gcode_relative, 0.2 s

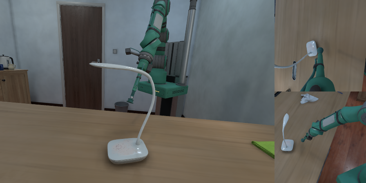R 584 292 138, 49 16 -86, -45 -80 -41, 40. Camera 911 694 304, -66 -72 -22, -75 66 7

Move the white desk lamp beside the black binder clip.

G91 G1 X17.5 Y24.1 Z-22.2 A2.5 B2.1 C-0.5 S40.0
